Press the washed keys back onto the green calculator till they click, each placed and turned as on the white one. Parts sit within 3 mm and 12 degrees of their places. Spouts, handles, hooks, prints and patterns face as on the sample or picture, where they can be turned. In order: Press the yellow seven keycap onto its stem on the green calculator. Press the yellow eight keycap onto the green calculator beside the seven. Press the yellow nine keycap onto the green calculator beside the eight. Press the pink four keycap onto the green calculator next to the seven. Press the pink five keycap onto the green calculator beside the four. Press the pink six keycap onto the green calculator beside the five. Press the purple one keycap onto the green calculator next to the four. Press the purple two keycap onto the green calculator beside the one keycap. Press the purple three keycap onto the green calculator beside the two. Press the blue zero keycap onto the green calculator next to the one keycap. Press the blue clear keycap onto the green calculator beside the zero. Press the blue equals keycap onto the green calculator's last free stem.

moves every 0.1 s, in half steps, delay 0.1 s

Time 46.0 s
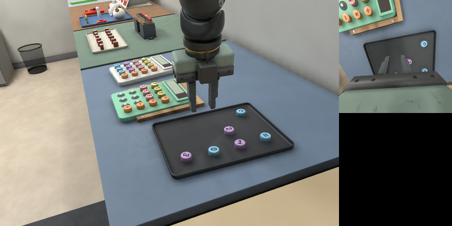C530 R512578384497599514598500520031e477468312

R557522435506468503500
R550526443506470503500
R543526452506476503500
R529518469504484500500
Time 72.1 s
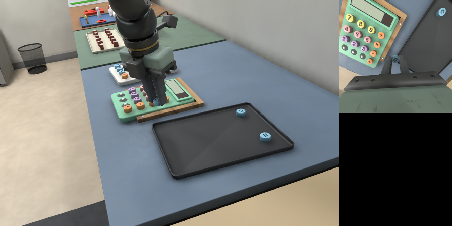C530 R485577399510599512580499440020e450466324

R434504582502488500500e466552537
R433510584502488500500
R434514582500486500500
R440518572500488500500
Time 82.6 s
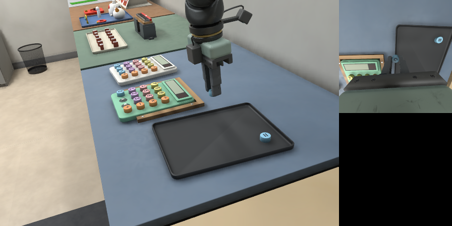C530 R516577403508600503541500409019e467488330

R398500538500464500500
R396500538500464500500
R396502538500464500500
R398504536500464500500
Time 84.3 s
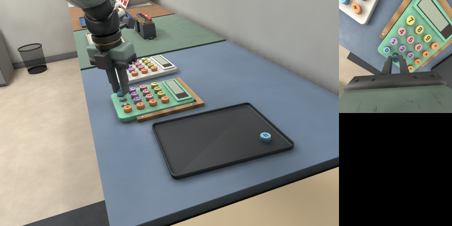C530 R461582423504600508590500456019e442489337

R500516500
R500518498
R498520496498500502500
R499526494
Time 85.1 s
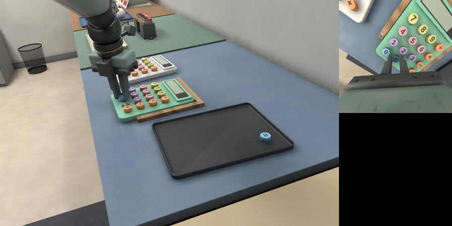C530 R461586423503600508590500456019e442492338

R500522496498500500500
R500508500
R500504500
R500502500500500500510
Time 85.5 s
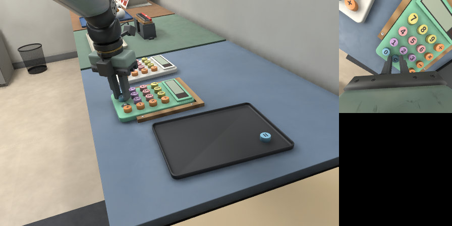C530 R461586423504600507590500456019e442492338

R500500500502500500507
hold
hold
R500498500
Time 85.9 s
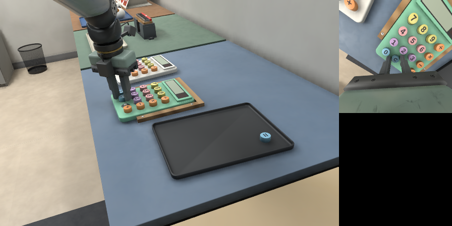C530 R461587423503600508590500456026e442491337

R500486500
R504472498
R517464490
R536464478498500500504
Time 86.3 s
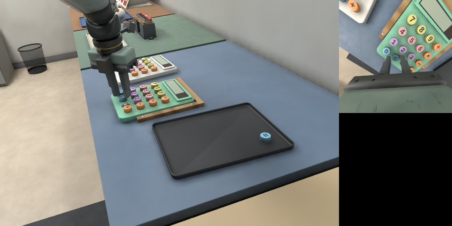C530 R461583423504600508590500456026e442489337

R560472462498502502500
R577486449498502502500
R586496444496502502500
R586500444
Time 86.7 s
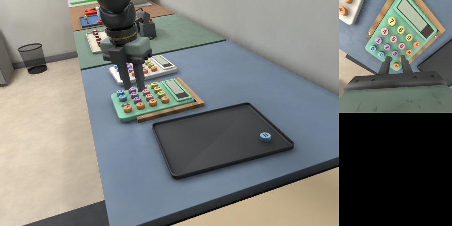C530 R471578417503600507589501455030e449481332

R586500444
R586500444498502500500
R586500444496502502500
R586500444
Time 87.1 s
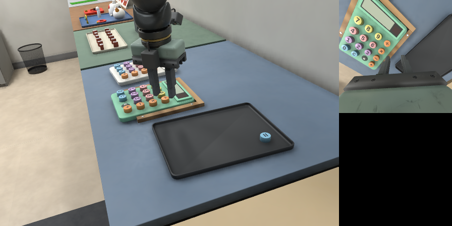C530 R490577404502600505589500455030e459476327

R586500444498502502500
R586502444e538498480
R586502446498502500500e538502482
R584504446496502500500
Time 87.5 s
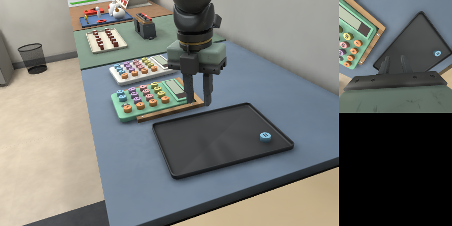C530 R512578390501600503588501453030e469474321

R586514444
R584524444498500502500
R575528451498500502500
R564524460498502500500
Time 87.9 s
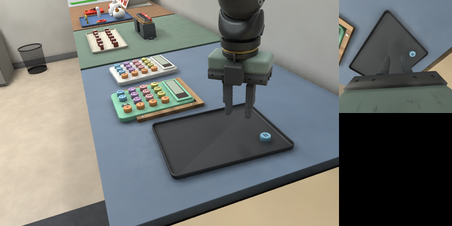C530 R531580378500600501588500453030e480477316

R541518472
R521508486
hold
hold
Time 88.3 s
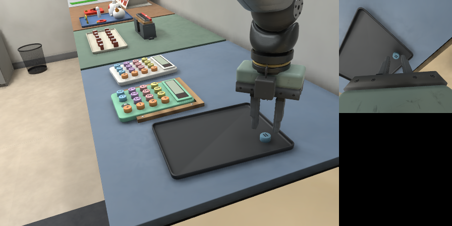C530 R541584371500600500588500452030e486481314

R500500500
hold
R500504500
R498518500
R498530500498500502500
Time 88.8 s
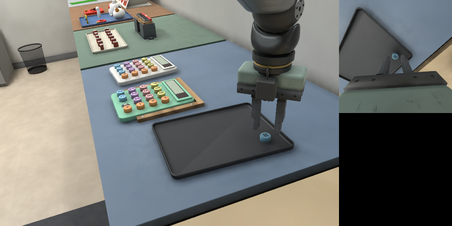C530 R541585371500600500588500452030e486482314

R500524498
R500512500
R500504500
hold
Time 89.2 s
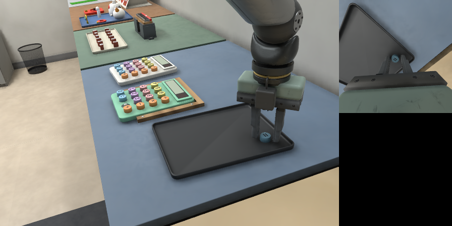C530 R541589371499600499588500452030e487485315

R500500500500500500470
hold
hold
hold
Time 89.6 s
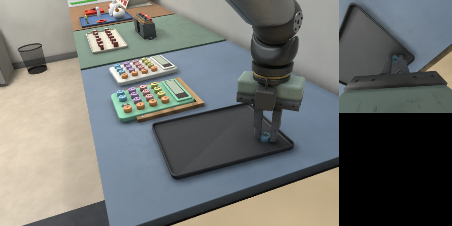C530 R541590371500600499588500452020e487485315

R500496500
R500480500
R498462502
R481450510
R460450522500498500500
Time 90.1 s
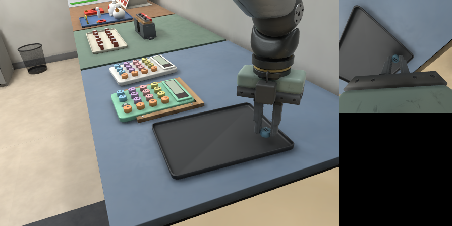C530 R540585371500600499588500452020e486482314

R434464538
R417482548
R406494553
R406498553500498500500
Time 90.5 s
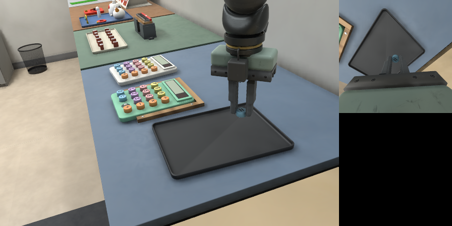C530 R527577379500600499588500453020e478475317

R406500553
R406500555
R406500555500498500500
R406500553
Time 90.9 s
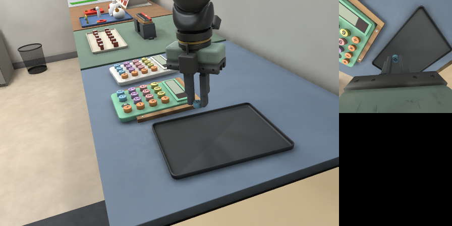C530 R506577391500600499588500453020e467474323

R406502553
R406504553
R406510553502498500500
R406514553
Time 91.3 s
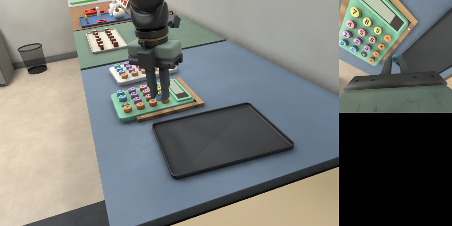C530 R485578403500600499589500454020e456477328

R417518548500498500500
R430516539
R455510526
R477506514
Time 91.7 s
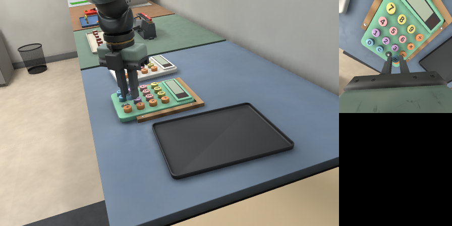C530 R466581413500600499589500455020e447484334

hold
hold
hold
hold
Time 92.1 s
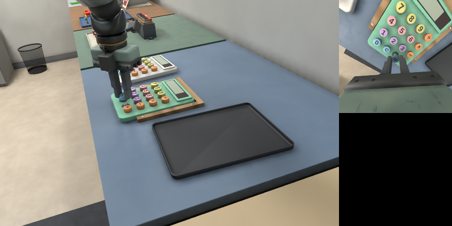C530 R463582415500600500589500455020e445485335

R500510500
R498518500500498502500
R498518500
R500516500
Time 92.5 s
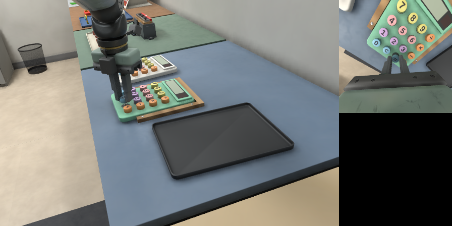C530 R463584415499600500590500456020e446487335

R500518498498500500500
R500520496
R499526494
R499532494
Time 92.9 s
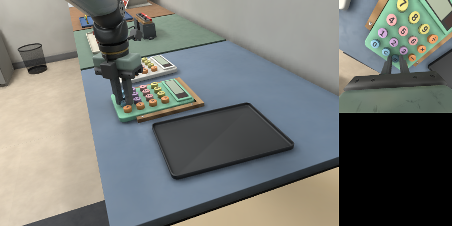C530 R463587415499600499590500456020e446489336

R499534492
hold
hold
hold
R500516496
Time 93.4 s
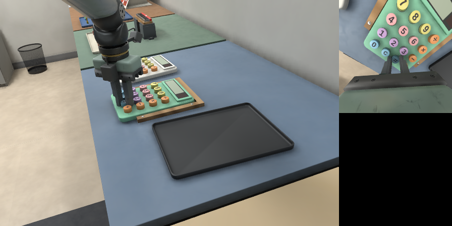C530 R463588415500600500590500456020e446489336

R500506500498500500500
R500502500
R500500500500500500510
R500500500500500500506
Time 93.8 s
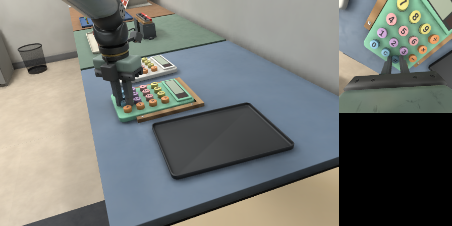C530 R463588415500600499590500456021e446489336

hold
hold
hold
R502494500
R500482500
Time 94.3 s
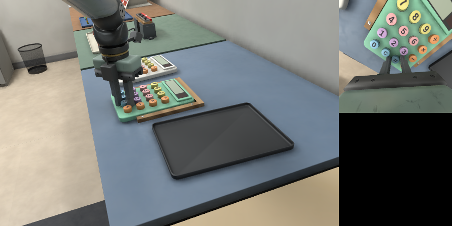C530 R463588415500600499590500456026e446489336

R498458498
R497436494500500500534e487460487
R493420487
R490416481
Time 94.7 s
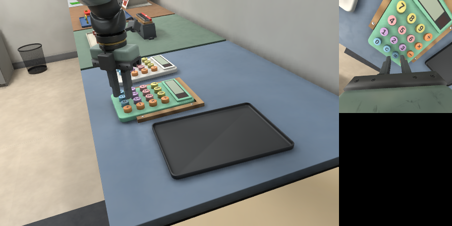C530 R463581415500600500590500456026e445483334

R490424479
R492442483
R495464489
R497482494
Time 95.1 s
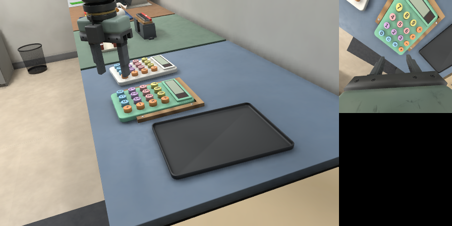C530 R461564411500600500590500456060e442471328

R498494498
hold
hold
hold
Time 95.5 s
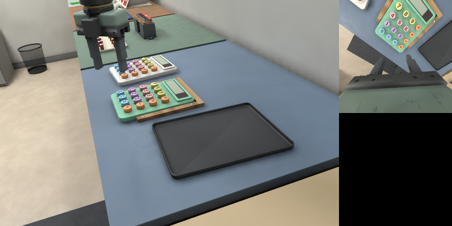C530 R460560410500600499590500456060e442470327

hold
hold
hold
hold
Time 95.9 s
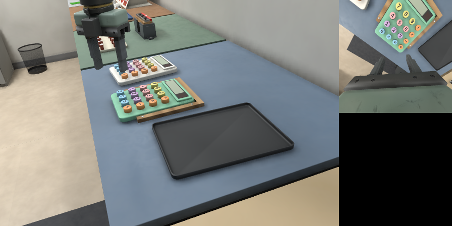C530 R460560410500600499590500456060e442470327

hold
hold
hold
hold
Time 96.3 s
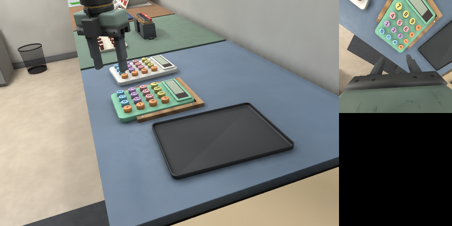C530 R460560410500600499590500456060e442470327

done
